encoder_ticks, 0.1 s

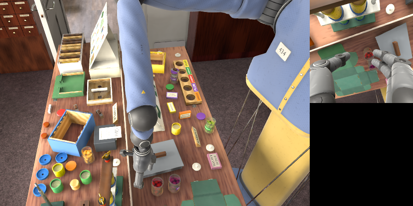R joints 102 15 -128 103 -54 5 -58, 687 -23 986, 0 0 -100, -61 -80 0, 63, tips 0 -43 176, 15 42 178, -15 42 178. Torso joints 885. Base. Camera 856 487 1956, -27 -64 -72, -92 39 0
3206,2221,589,3216,1434,2100,1390,63,0,-43,176,15,42,178,-15,42,178,885,0,0,2048

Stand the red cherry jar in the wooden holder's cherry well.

3202,2218,579,3231,1446,2084,1221,63,0,-44,176,15,42,178,-15,42,178,884,0,0,2048
